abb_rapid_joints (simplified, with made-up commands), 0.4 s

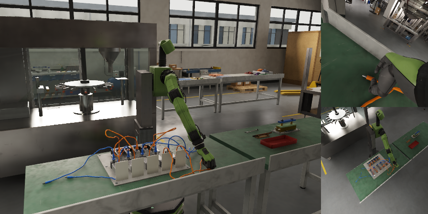R joints -60 74 61 -1 138, 152 -727 869, 11 10 -99, 36 -93 -5, 9, tips 17 30 106, 18 64 108, 7 43 75, -10 40 66. Torso joints 820. Base. Camera -547 -2064 1629, 26 93 -24, 96 -27 1
MoveAbsJ [-60.3,73.9,60.8,-1.2,138.1], v10, fine, tool0;
g_MoveTo 8.6;
Set_thumb [17.4,29.9,106.3];
Set_index [17.8,63.8,108.1];
Set_middle [6.5,43.2,74.5];
Set_ring [-9.9,40.2,66.4];
Set_torso [820.1];
Set_base [0.0,0.0,0.0];

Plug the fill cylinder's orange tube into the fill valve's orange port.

MoveAbsJ [-52.1,67.4,56.6,1.2,128.6], v100, fine, tool0;
g_MoveTo 8.8;
Set_thumb [17.3,29.7,106.7];
Set_index [17.7,63.8,108.1];
Set_middle [6.5,43.3,74.9];
Set_ring [-9.9,40.2,66.5];
